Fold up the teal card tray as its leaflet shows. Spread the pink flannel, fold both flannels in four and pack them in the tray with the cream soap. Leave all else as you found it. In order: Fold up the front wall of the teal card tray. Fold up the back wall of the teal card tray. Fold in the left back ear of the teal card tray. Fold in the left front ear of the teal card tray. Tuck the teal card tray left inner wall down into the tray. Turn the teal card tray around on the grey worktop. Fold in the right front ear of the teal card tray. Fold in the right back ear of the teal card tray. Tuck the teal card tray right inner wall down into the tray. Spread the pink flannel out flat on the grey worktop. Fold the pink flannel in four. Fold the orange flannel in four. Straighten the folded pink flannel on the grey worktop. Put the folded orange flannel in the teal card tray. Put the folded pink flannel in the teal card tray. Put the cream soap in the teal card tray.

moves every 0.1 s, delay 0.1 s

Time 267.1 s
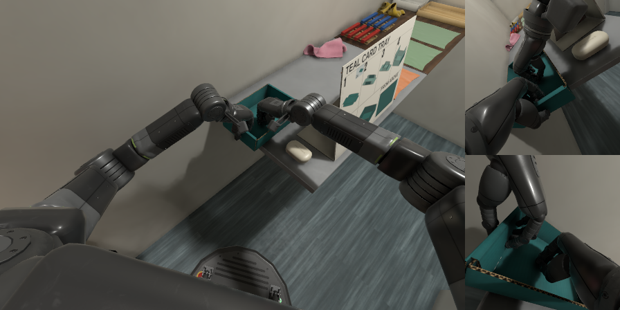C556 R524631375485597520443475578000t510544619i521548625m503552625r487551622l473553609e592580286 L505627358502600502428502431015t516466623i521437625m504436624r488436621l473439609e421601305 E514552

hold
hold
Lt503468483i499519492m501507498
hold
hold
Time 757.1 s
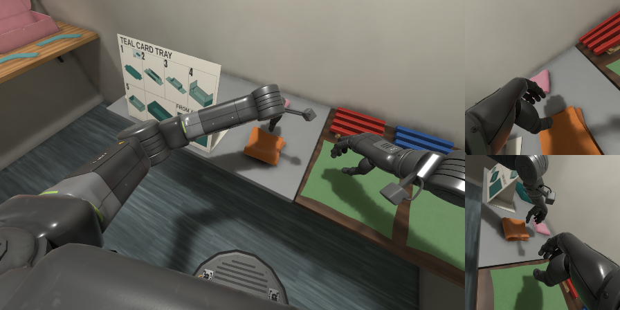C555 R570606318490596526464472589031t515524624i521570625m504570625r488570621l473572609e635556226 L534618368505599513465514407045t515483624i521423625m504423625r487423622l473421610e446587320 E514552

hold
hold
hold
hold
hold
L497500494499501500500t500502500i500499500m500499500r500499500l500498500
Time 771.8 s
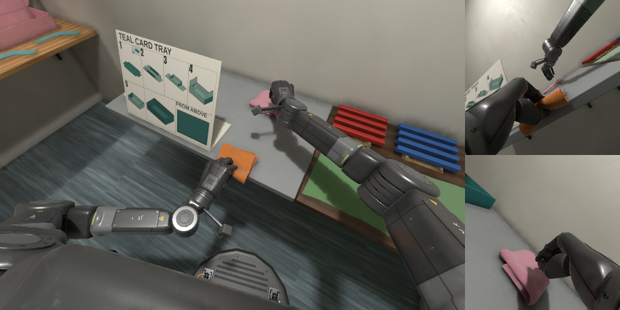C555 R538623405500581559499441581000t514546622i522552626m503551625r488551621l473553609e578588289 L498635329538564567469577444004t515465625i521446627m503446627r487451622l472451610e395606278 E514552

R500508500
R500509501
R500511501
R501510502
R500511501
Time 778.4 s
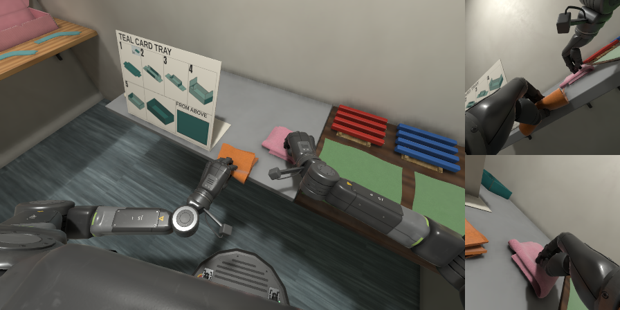C555 R546631350499586551498449586000t512550621i521549624m503554626r488551622l472553610e610599257 L498635330538564567469577444004t515465625i521446627m503446627r487451622l472451610e394606279 E514552

R496482500493492499500t503484504i500509501m500505500r500507500l500505499
R495487501493491499500t501491501m500505499r500506500l500506500
R494489501493490499500t500493500i500505500m500506500r500506500l500507500
R493491501493489499500t500496500m500504500
R493491502493489499500t500495500i500505500m500505500r500505500l500505500
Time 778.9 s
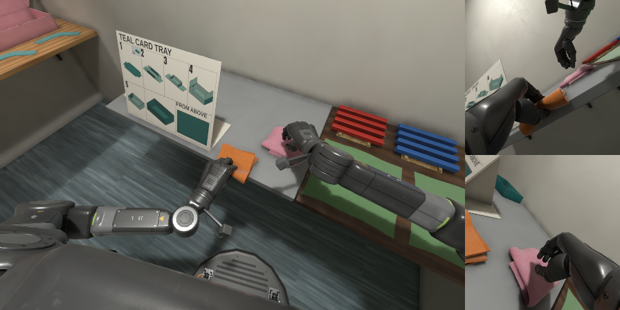C555 R543624350494591541485459590013t515533624i521561625m504561625r488562621l472563609e614589262 L498635330538564567469577444004t515465625i521446627m503446627r487451622l472451610e395606279 E514552

R493493503493490499500t500496500i500505500m500504500r500504500l500505500
R493494502494490499500t500495500i500505500m500505500r500505500l500505500
R492496502494489498500t500496500i500504500m500504500r500504500l500504500
R492497502494489498500t500495500i500504500m500504500r500504500l500504500
R491498502493489498500t500495500i500504500m500504500r500504500l500504500
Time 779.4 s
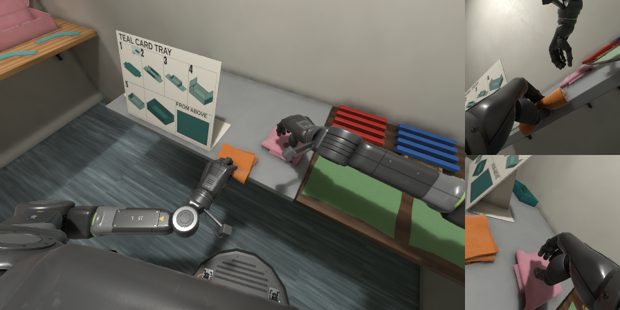C555 R540621350490595529468469590026t515526624i521568625m504568625r488568621l473570609e615580267 L498635330538564567469577444004t515465625i521446627m503446627r487451622l472451610e395606279 E514552

R492499502494490497500t500496500i500504500m500504500r500504500l500504500
R492498502494490496500t500495500i500505500m500504500r500505500l500504500
R491499501494490496500r500503500l500503500e494482515
R491498501494490496500t500496500i500504500m500504500r500504500l500504500
R491499502495490496500
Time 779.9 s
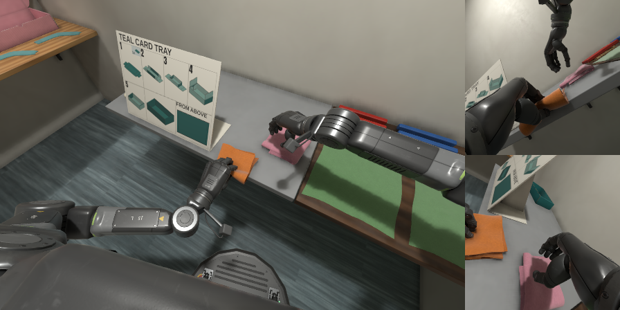C555 R535621351492598517451481585039t515520624i521574625m504574625r488575621l473576609e613572273 L498635330538564567469577444004t515465625i521446627m503446627r487451622l472451610e394606279 E514552

R490499502495489497500t500496500i500504500m500504500r500504500l500504500
R490500502494489497500
R489499502494490496500t501496500i500504500m500504500r500504500l500504500
R489499502494490496500
R490499501495491496500t500497500i500503500m500503500r500503500l500503500
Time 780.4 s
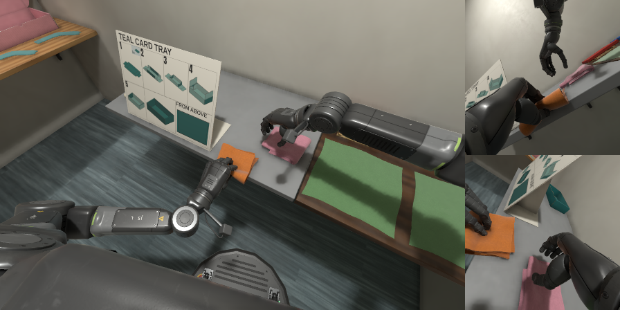C555 R531621352496600507436492576049t515515624i521579625m504579625r487580621l473582609e608566280 L498635330538564567469577444004t515465625i521446627m503446627r487451622l472451610e394606279 E514552

R493499501496493498500
R495499500498495499500
R498499500t500499500
hold
hold
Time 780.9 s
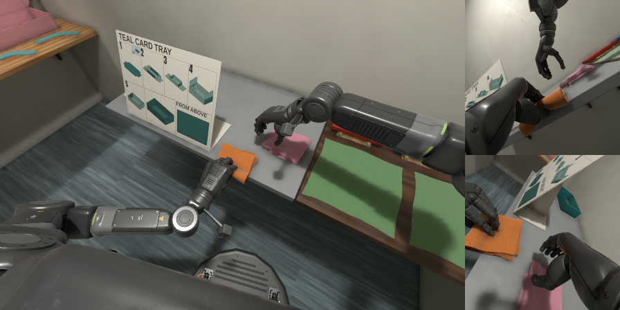C555 R527621352499600501427499569055t515512624i521582625m504582625r487582621l473585609e604565284 L498635329538564567469577444004t515465625i521446627m503446627r487451622l472451610e395606279 E514552

hold
R499503498502500497500t500499500m500501500r500501500
R499506496505500495500i500501500l500501500
R498507495506499494500t500499500r500501500
R498506496507499494500t500498500i499502500m500501500r500501500l500502500
R498507497507499494500r500501500l500501500e498499502
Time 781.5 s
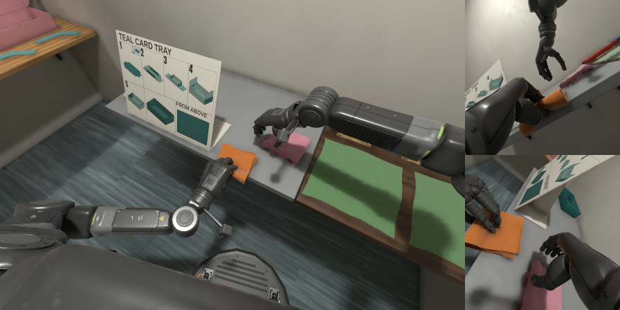C555 R527623351504600506427499569056t515511624i522583625m504583625r487583621l473585609e604565284 L498635329538564567469577444004t515465625i521446627m503446627r487451622l472451610e395606279 E514552

R498507497506499494500m500502500r500502500l500501500
R499506497506499495500i500501500
R498507497506499495500t500499500l500501500
R499508497507499494500r500501500
R499507498507499494500t500498500i500501500m500501500r500501500l500501500
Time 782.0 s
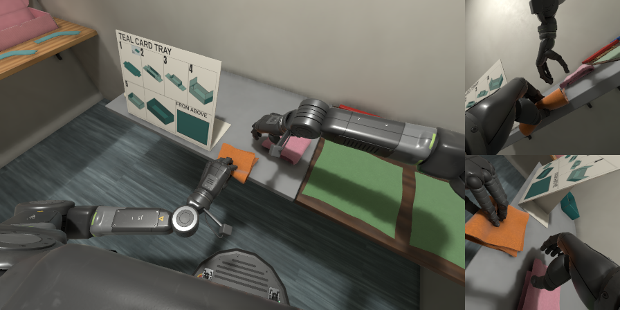C555 R526626350513598516426499567060t515510624i521584625m504584625r487585621l473587609e603566284 L498635329538564567469577444004t515465625i521446627m503446627r487451622l472451610e395606279 E514552

R500506498507499494500r500501500
R499506498506499495500i500501500
R500506499
R501506500
R502506501
